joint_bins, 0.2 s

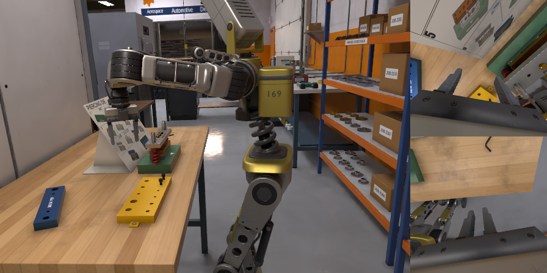R joints 123 85 -106 117 100 -104 12, 337 -385 1083, 0 0 -100, 34 -94 0, 18. L joints 106 40 -110 99 100 -79 6, 456 172 998, 0 0 -100, -77 -63 0, 74. Torso joints 447. Base. Camera -141 1141 1283, 28 -93 -25, -96 -28 -4

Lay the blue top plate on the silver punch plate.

128 128 128 128 128 128 128 43 124 144 123 117 124 130 99 171 128 128 128 128
